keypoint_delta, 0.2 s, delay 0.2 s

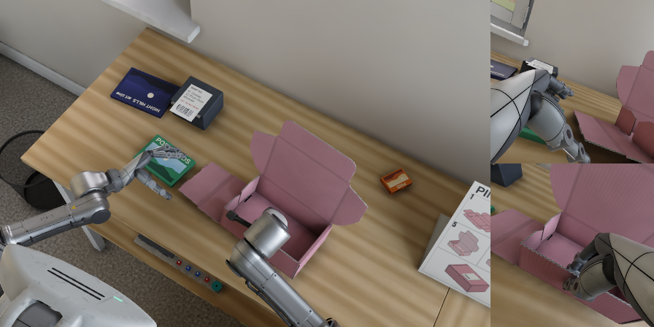R 59 1235 497, -32 95 -7, 55 24 80, 0, tips 17 42 133, 25 55 135, 9 55 135, -12 54 131. L -159 1262 685, 90 42 -13, -24 23 -94, 104, tips 9 10 133, 25 -108 136, 6 -113 135, -12 -113 131. Base. Camera 1323, 2 87 50, 100 -3 0

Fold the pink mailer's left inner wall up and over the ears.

R506487509493497491498501497t505540477i495477488m496490493r501495498 L543522515506497511497496503t500500500i500496499m500500500r500500500 B500500500
